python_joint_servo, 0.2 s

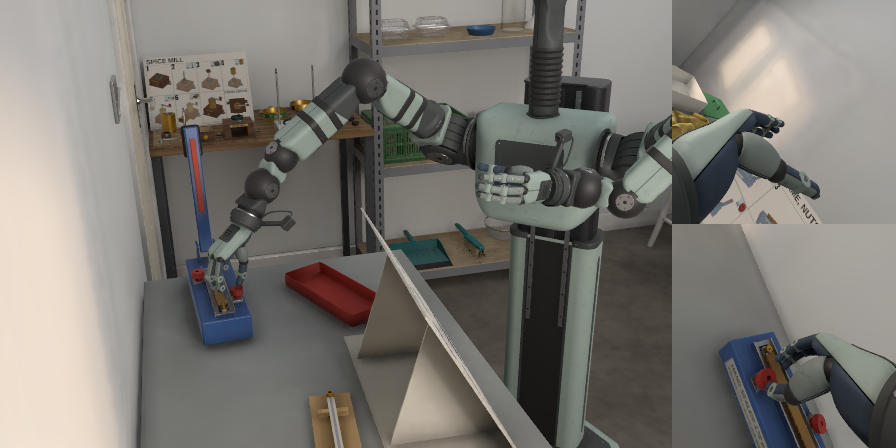R joints 131 12 -26 85 -16 -7 2, 601 -419 93, 1 0 -100, 96 -28 1, 28, tips 10 20 104, 20 62 105, 5 61 105, -9 34 55. L joints 142 34 20 137 -60 50 -1, 485 50 356, 37 -91 17, -91 -39 -10, 81, tips 13 10 103, 18 -89 104, 3 -89 105, -11 -90 102. Torso joints 667. Base. Camera 1606 509 755, -77 -52 -37, -54 84 -4
right.servo_j([2.290, 0.206, -0.457, 1.483, -0.273, -0.128, 0.036])
right.gripper.move(0.028)
right.move_thumb(0.010, 0.020, 0.104)
right.move_index(0.020, 0.062, 0.105)
right.move_middle(0.005, 0.061, 0.105)
right.move_ring(-0.009, 0.034, 0.055)
left.servo_j([2.479, 0.588, 0.347, 2.392, -1.053, 0.876, -0.013])
left.gripper.move(0.081)
left.move_thumb(0.013, 0.010, 0.103)
left.move_index(0.018, -0.089, 0.104)
left.move_middle(0.003, -0.089, 0.105)
left.move_ring(-0.011, -0.090, 0.102)
torso.move(0.667)
base.move(0.000, 0.000, 0.000)

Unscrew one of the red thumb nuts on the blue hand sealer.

right.servo_j([2.255, 0.080, -0.365, 1.500, 0.090, -0.199, 0.506])
right.gripper.move(0.039)
right.move_thumb(0.015, 0.010, 0.106)
right.move_middle(0.005, 0.060, 0.105)
left.servo_j([2.483, 0.585, 0.346, 2.389, -1.046, 0.876, -0.002])
